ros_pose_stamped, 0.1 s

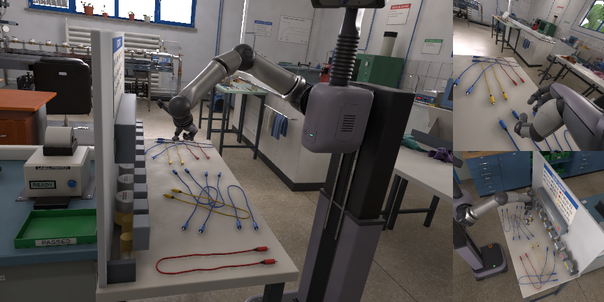R 516 -209 999, 26 -39 -89, -83 -56 0, 12, tips 14 22 90, 14 57 91, 5 37 62, -8 34 56. Base. Camera 676 892 1352, -28 -90 -32, -96 26 10
pose: {position: {x: 0.5165, y: -0.2094, z: 0.9989}, orientation: {x: 0.857, y: -0.456, z: 0.210, w: 0.114}}
gripper: {position: 0.0117}
thumb: {thumb_x: 0.0141, thumb_y: 0.0223, thumb_z: 0.0905}
index: {index_x: 0.0143, index_y: 0.0566, index_z: 0.0914}
middle: {middle_x: 0.0053, middle_y: 0.0365, middle_z: 0.0621}
ring: {ring_x: -0.0084, ring_y: 0.0337, ring_z: 0.0558}
base: {forward: 0.0000, left: 0.0000, turn_left: 0.000}

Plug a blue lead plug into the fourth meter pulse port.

pose: {position: {x: 0.5162, y: -0.2089, z: 0.9482}, orientation: {x: 0.806, y: -0.533, z: 0.212, w: 0.144}}
thumb: {thumb_x: 0.0141, thumb_y: 0.0222, thumb_z: 0.0905}
index: {index_x: 0.0138, index_y: 0.0567, index_z: 0.0914}
middle: {middle_x: 0.0052, middle_y: 0.0366, middle_z: 0.0615}
ring: {ring_x: -0.0084, ring_y: 0.0337, ring_z: 0.0559}
base: {forward: 0.0000, left: 0.0001, turn_left: 0.000}
